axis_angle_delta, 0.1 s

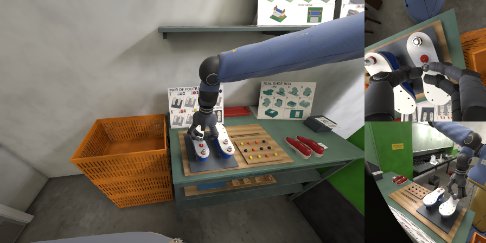R 582 95 157, 0 0 -100, -8 100 0, 6, tips 0 -17 159, 15 16 161, -15 7 158. Base. Camera 136 29 638, 72 29 -64, 37 -93 0

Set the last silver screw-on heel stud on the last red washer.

position: -0.5 -0.1 -0.3; gripper: 0.0; thumb: 0.0 0.5 -0.2; index: 0.0 -0.6 -0.2; middle: 0.0 0.0 0.0
base: 0.0 0.0 0.0
